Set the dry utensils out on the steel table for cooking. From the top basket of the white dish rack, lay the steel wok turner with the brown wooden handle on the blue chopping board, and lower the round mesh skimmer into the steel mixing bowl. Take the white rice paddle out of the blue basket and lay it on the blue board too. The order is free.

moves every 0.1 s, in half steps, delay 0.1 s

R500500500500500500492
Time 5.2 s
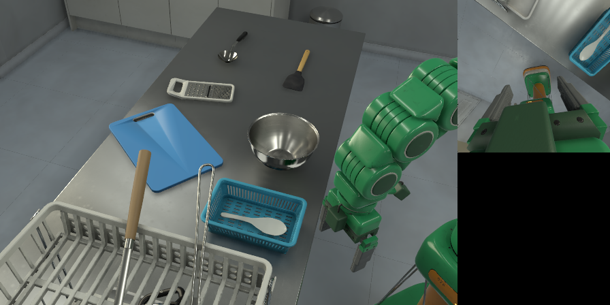C543 R558686379500600500456500590094e617599407

R494494500496504500500
R484484502490510502483
R472472505482518503500
R463464504477522502488
R459460505474526504500
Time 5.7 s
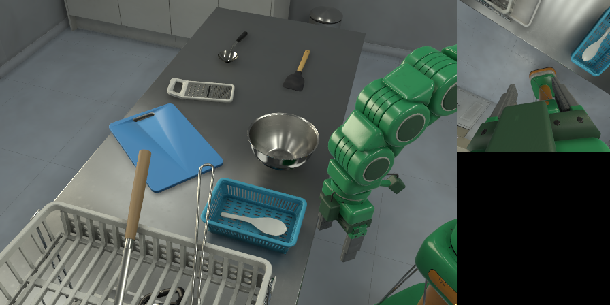C543 R552680380498599488466511594061e615598414

R457458506474526504491
R457458506474526504500
R457458506471526503494
R457458506472526505500
R457456506474526504500
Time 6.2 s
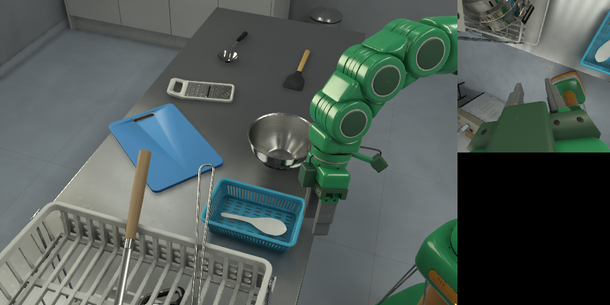C543 R540669382489593465489534593046e612598428

R457456506474526504500
R455456505472526505500
R453456507472528505500
R455454507474528504500
R456454508474526504500
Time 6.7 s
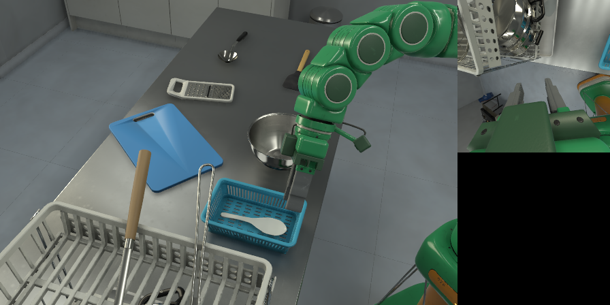C543 R528657384475581447510556582046e610599439

R455456507472526505500
R455456507472526505500
R456456508474526504500
R452454510474528504500
R454454509474528504500
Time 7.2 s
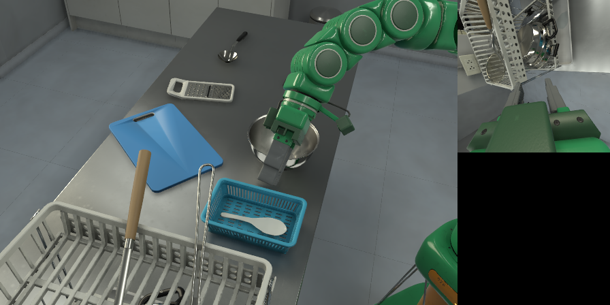C543 R516644386459566437526575561046e610601446

R455456511472526505500
R458456512472526505500
R463462510478522504500
R471470507484518504500
R482482503488512502500
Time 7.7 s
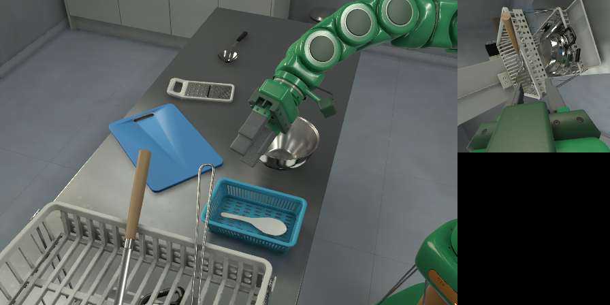C543 R505633389443550435534587537046e610602449

R492492501
hold
hold
R500500496
R492508484501500502500
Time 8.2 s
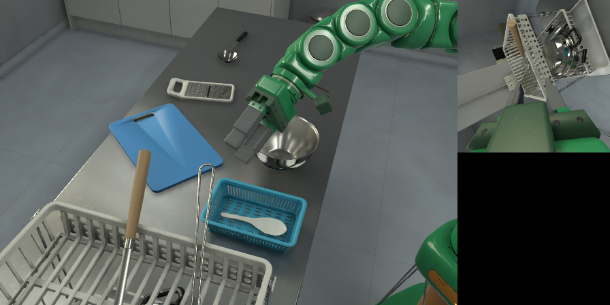C543 R504633389441548435534588534046e610602449

R480516469501500504500
R469524454502498506500
R465526447502498506500
R466526451501500504500
R471522460500500504500
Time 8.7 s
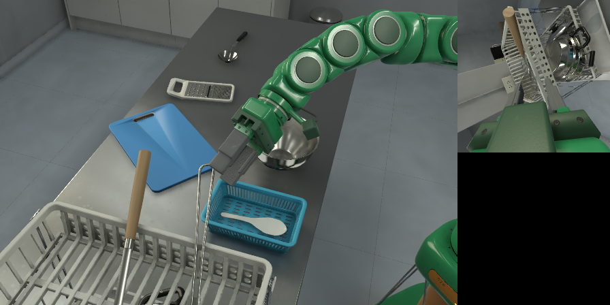C543 R496639377440547435531588536046e602606441

R474520467
R476520471501500502500
R477518473
R480516476
R489508487
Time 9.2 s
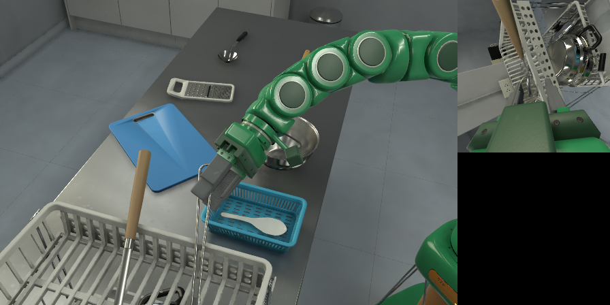C543 R490644369440547435530588536046e595610434

hold
hold
R500498500500500500460
R500498500500500500460
R500498500500500500460
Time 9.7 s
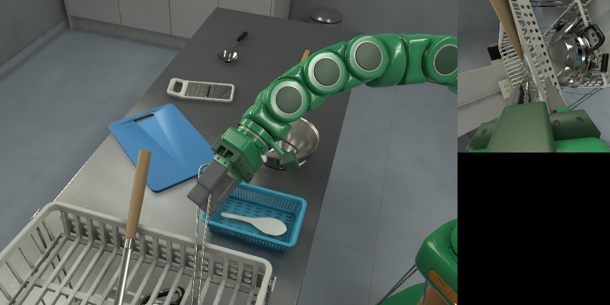C543 R489644369440547435530588536031e595610434

R500498500500500500469
hold
hold
R491494504498500501500
R476486509496500501500
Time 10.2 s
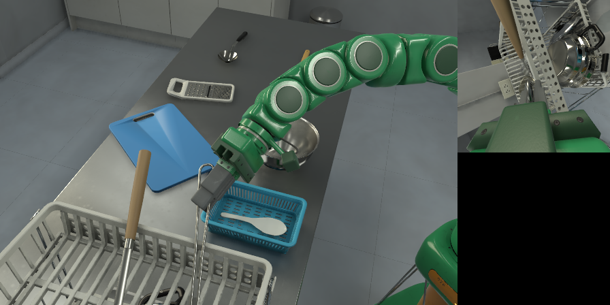C543 R488644369440546435529589536008e594610434

R470470516492502501500
R475454518486502501500
R485448517481500501500
R491444516479500502500
R494460513484500502500
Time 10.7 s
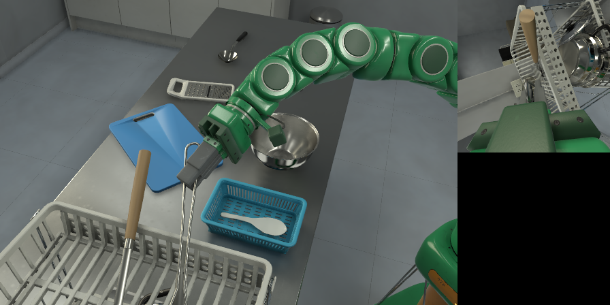C543 R483632374439537430529593525008e590612437

R498482505
hold
R502498499
hold
hold
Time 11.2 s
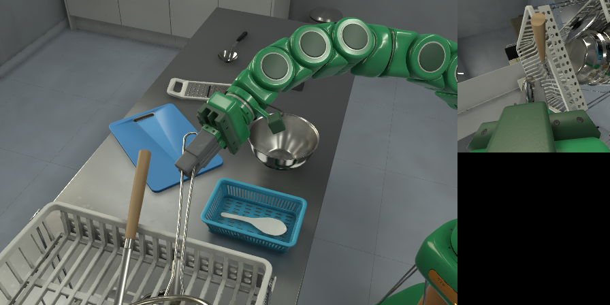C543 R483630374439535429528593522008e590612438

R512492521500502500500
R526482546503504501500
R539474567505506502500
R548472580506506504500
R552470589508506503500
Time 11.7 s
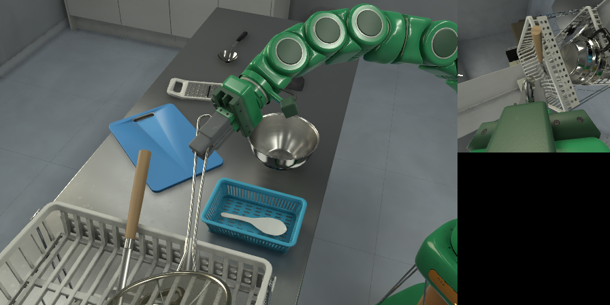C543 R491625387436537433527593525008e601607447

R551476592509506501500
R553480591509506501500
R553486593508506499500
R552492596510508498500
R551494598510508498500
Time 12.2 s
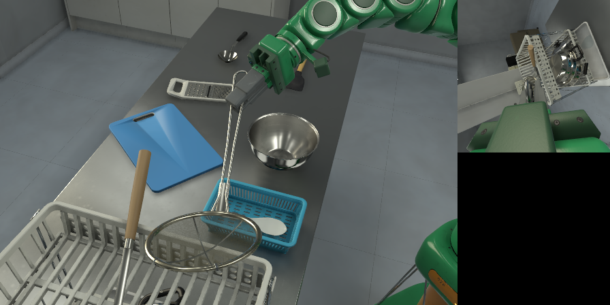C543 R505621413432543441529590533008e619600461

R550500596510508498500
R548510597512508498500
R548514595511508496500
R548516597511508496500
R548522597511510496500
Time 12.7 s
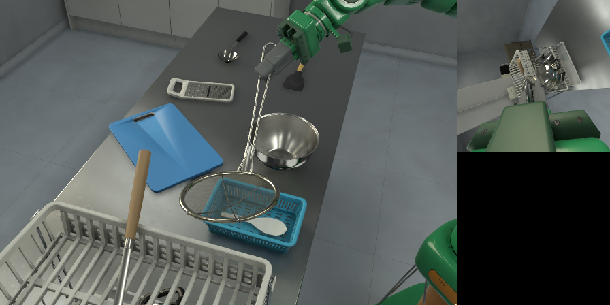C543 R518623438429551451533585541008e634598471

R547528598512510493500
R544534597512508493500
R543536595512508493500
R543538595512510493500
R542540593510510494500
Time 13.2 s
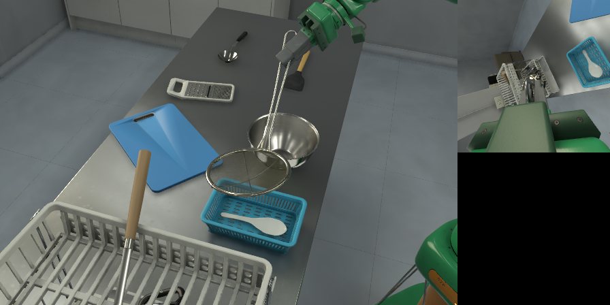C543 R531632464428560465542577548008e647598479

R544540592510508494500
R545538594512508493500
R545536594513510495500
R546538596511510496500
R545538594511508496500
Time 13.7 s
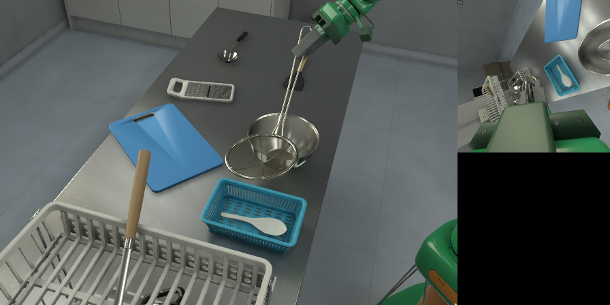C543 R543643490429567478549569553008e657601485

R544538592512508498500
R546538591512508498500
R548540591512508498500
R546540591512508498500
R546538591513508499500
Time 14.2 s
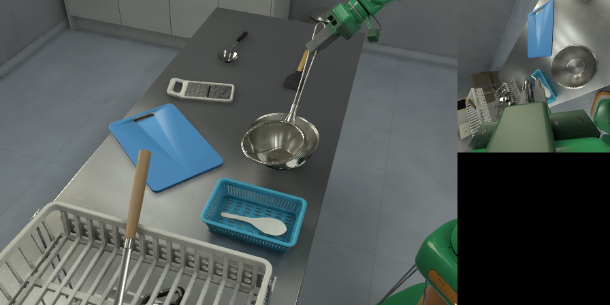C543 R556654514430571491555561557008e666606492

R547536593514508499500
R549536593513508499500
R548536591513508499500
R546534585511508502500
R538526569510506503500
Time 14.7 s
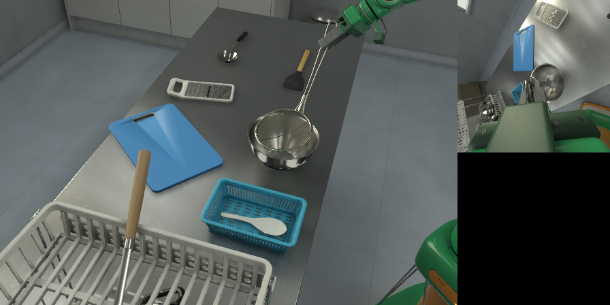C543 R569664539430571506559553561008e675612499

R528518549507504502500
R515508527
hold
hold
R500498500
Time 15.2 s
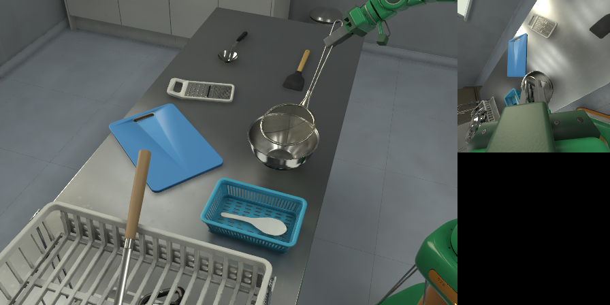C543 R573667545430571509560551562008e677614501

R500504500
R499524503501500502500
R498548505
R499566503498500501500
R499572503
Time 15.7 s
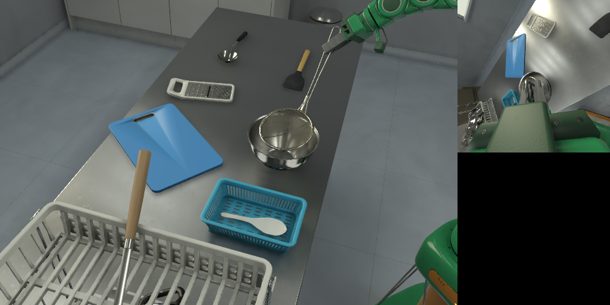C543 R573676546429570510560552562008e678619503

R501566502
R499558498498500501500
R500546500
R503534501
R500518500
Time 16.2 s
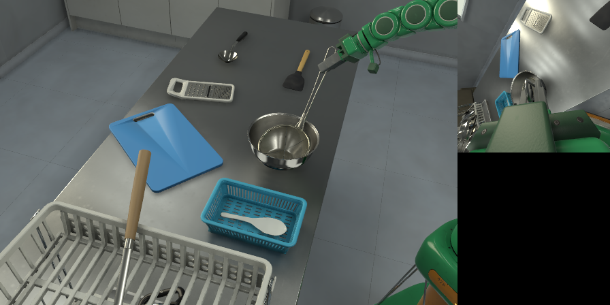C543 R573691547429570510560552561008e678626507

R499506498
hold
hold
R500500500502500499533
hold
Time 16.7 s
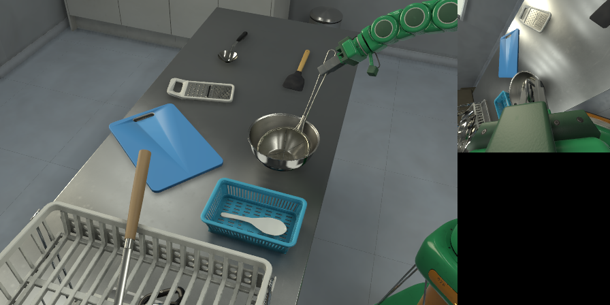C543 R573691547429570510560552561016e678626507

hold
hold
R502496499
R518482497
R536464494
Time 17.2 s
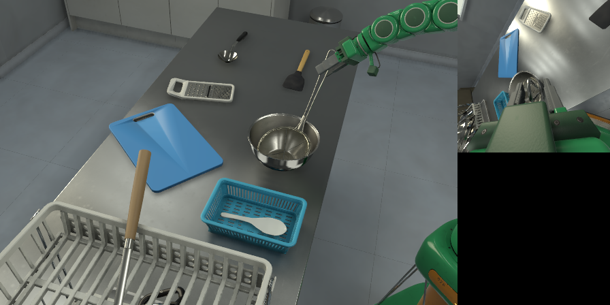C543 R574690546429570510560552561041e680626506

R551450489
R560444477500496496500
R557448452503492490500
R545458429505488485500
R525480409505484481500
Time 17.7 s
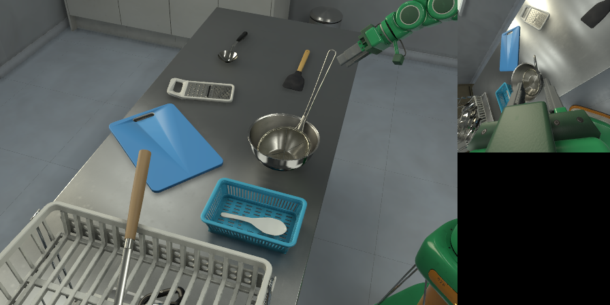C543 R588677536433574509560547565041e691617495

R505496397507482478500
R488512393506482476500
R474522401505484479500
R458532409504484481500
R446540416502486482500
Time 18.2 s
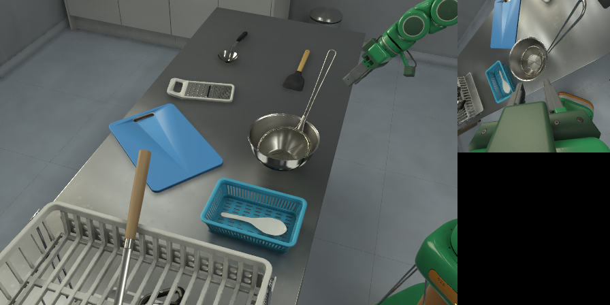C543 R583680510447585504557532576041e681607481

R437544426502488484500
R432546430501488487500
R433548432501488487500
R431546432504490488500
R432546434504490488500
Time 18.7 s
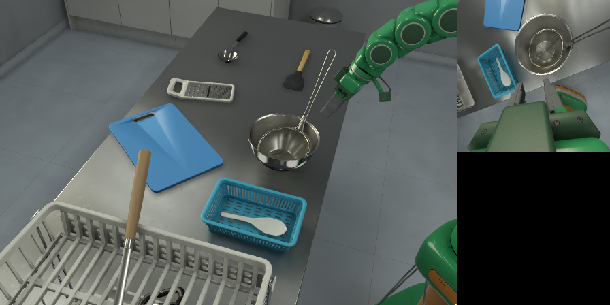C543 R566693491459591502552522582041e655604474

R430546435501490487500
R430548437501488487500
R432548436501488487500
R432552436502490484500
R433552438502490484500
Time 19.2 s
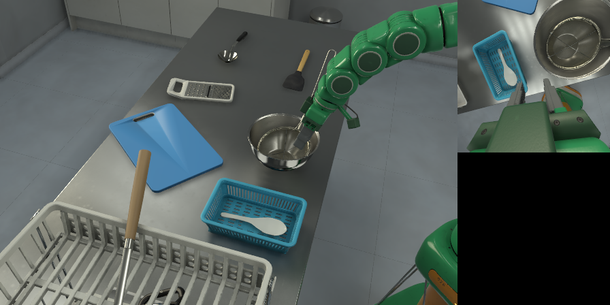C543 R547706474472596500546513588041e625608465

R434550440502490484500
R434552440502490484500
R432554441501490485500
R431552443500490483500
R436554445501490480500
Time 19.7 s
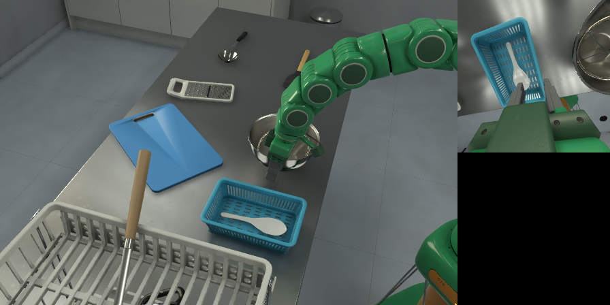C543 R529720457489599499539505592041e595618455

R435548448502490484500
R449542457501492487500
R462530470501494491500
R482516486500496496500
hold
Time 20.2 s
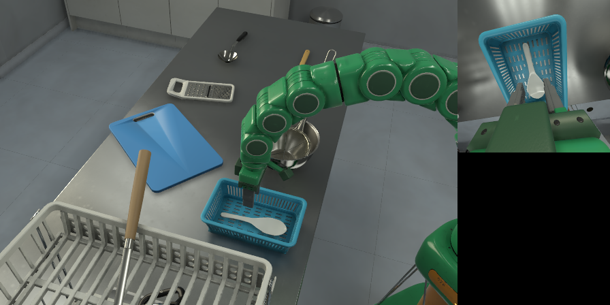C543 R517730447500600500533500594041e576628446

hold
hold
R500500500
R498504501
R490522502
R482544505500498500500
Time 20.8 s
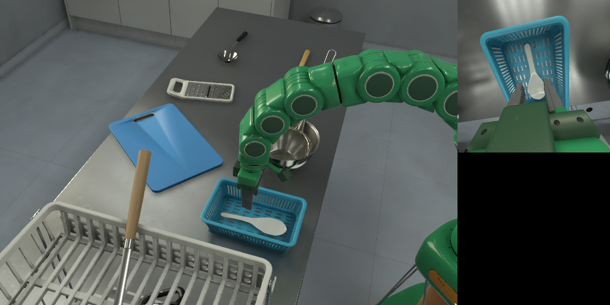C543 R516731448500600500533500594041e575630446

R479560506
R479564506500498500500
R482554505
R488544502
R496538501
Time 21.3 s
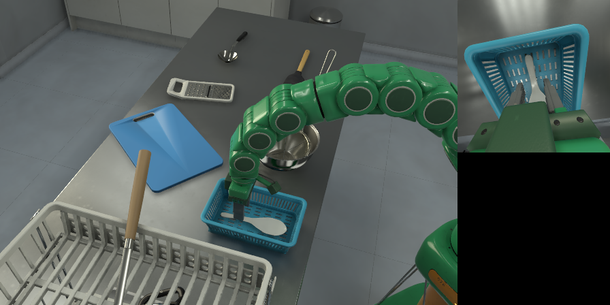C543 R511746449500600500532500595041e567640447

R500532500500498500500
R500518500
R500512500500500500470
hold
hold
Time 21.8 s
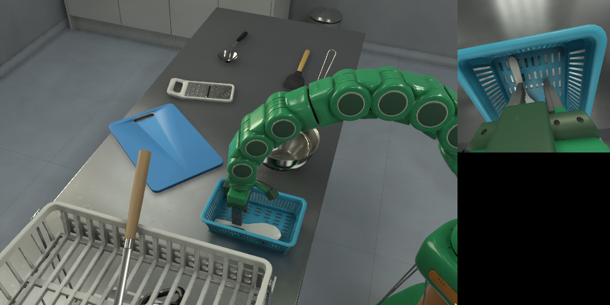C543 R511750449500600499531501595025e566642448

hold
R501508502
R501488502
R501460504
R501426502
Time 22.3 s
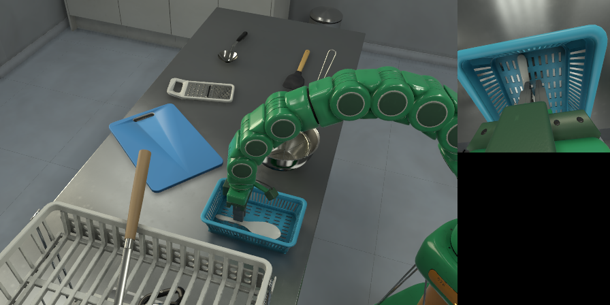C543 R511748449500600499531501595010e567640448

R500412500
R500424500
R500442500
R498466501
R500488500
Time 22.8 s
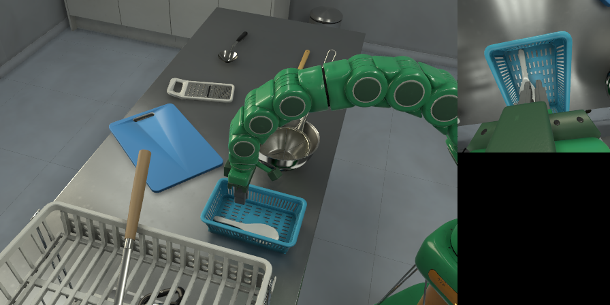C543 R511729449500600500531500595010e572631447

hold
hold
hold
R495520491500502500508
R488540485500506500518
R486554480500508500500
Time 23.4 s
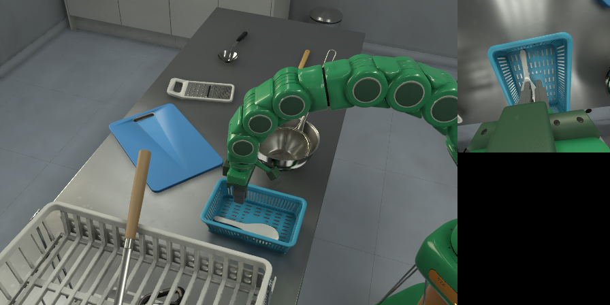C543 R510733448500600500533500594024e570633446

R486558480501508502508
R488554485501506502500
R493542492
R496534495500502500500
R496530495
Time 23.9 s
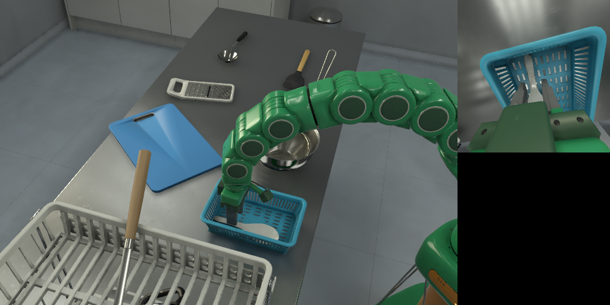C543 R507747444501600500537500593032e564641443

R497528497
R497526499
R500518500
hold
hold
